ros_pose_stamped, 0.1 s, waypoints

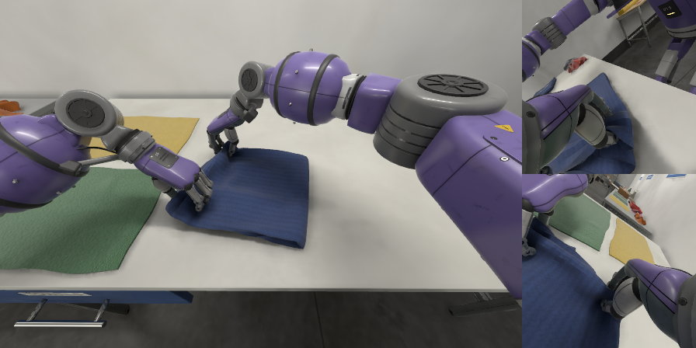R 609 101 833, -1 -3 -100, 21 98 -3, 9, tips 17 38 122, 21 63 125, 4 62 124, -12 60 122. L 429 156 835, -1 -7 -100, 21 98 -7, 24, tips 15 -27 125, 21 -66 125, 4 -66 125, -12 -66 122. Base. Head 0 46. Camera 205 0 1159, 70 0 -72, 0 -100 0
right_pose: {position: {x: 0.6093, y: 0.1012, z: 0.8328}, orientation: {x: -0.105, y: -0.994, z: 0.015, w: 0.001}}
right_gripper: {position: 0.0095}
right_thumb: {thumb_x: 0.0173, thumb_y: 0.0381, thumb_z: 0.1223}
right_index: {index_x: 0.0212, index_y: 0.0630, index_z: 0.1251}
right_middle: {middle_x: 0.0040, middle_y: 0.0622, middle_z: 0.1242}
right_ring: {ring_x: -0.0123, ring_y: 0.0597, ring_z: 0.1216}
left_pose: {position: {x: 0.4289, y: 0.1557, z: 0.8348}, orientation: {x: -0.104, y: -0.994, z: 0.035, w: 0.003}}
left_gripper: {position: 0.0242}
left_thumb: {thumb_x: 0.0149, thumb_y: -0.0269, thumb_z: 0.1245}
left_index: {index_x: 0.0207, index_y: -0.0662, index_z: 0.1254}
left_middle: {middle_x: 0.0040, middle_y: -0.0660, middle_z: 0.1253}
left_ring: {ring_x: -0.0122, ring_y: -0.0658, ring_z: 0.1216}
base: {forward: 0.0000, left: 0.0000, turn_left: 0.000}
head: {pan: -0.001, tilt: 0.800}

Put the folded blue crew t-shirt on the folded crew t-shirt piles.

right_pose: {position: {x: 0.6096, y: 0.1011, z: 0.8324}, orientation: {x: -0.103, y: -0.995, z: 0.012, w: 0.002}}
right_gripper: {position: 0.0009}
right_thumb: {thumb_x: 0.0172, thumb_y: 0.0525, thumb_z: 0.1165}
right_index: {index_x: 0.0203, index_y: 0.0516, index_z: 0.1213}
right_middle: {middle_x: 0.0042, middle_y: 0.0584, middle_z: 0.1229}
right_ring: {ring_x: -0.0130, ring_y: 0.0600, ring_z: 0.1219}
left_pose: {position: {x: 0.4300, y: 0.1587, z: 0.8348}, orientation: {x: -0.104, y: -0.994, z: 0.031, w: 0.004}}
left_gripper: {position: 0.0300}
left_thumb: {thumb_x: 0.0149, thumb_y: -0.0229, thumb_z: 0.1244}
left_index: {index_x: 0.0207, index_y: -0.0709, index_z: 0.1253}
left_middle: {middle_x: 0.0039, middle_y: -0.0706, middle_z: 0.1251}
left_ring: {ring_x: -0.0122, ring_y: -0.0716, ring_z: 0.1217}
base: {forward: 0.0000, left: 0.0005, turn_left: 0.000}
head: {pan: -0.004, tilt: 0.800}
